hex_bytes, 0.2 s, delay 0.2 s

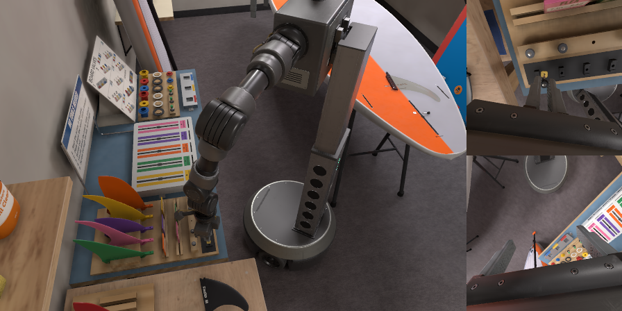R 100 597 1374, 0 100 0, -47 0 -88, 110. L -103 1056 610, 0 100 0, 21 0 98, 13. Base. Camera 1105, -1 73 68, 100 1 0

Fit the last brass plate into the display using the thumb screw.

8008008008008008000008088008317F87FE879FFF800800800
